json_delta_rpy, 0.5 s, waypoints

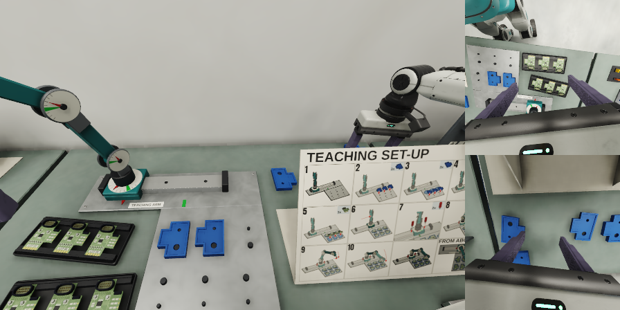R 467 -550 78, 3 0 -100, 42 91 1, 88. L 359 260 309, 0 0 -100, 0 100 0, 128. Base. Head -18 41. Camera 150 -25 510, 72 -23 -66, -30 -95 0

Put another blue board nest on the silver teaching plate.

{"right": {"position": {"x": -24.0, "y": -92.2, "z": -40.6}, "rotation": {"roll": 0.1, "pitch": 1.7, "yaw": -1.9}}, "left": {"position": {"x": 0.2, "y": 0.1, "z": 0.0}}, "head": {"pan": -0.1, "tilt": -0.1}}
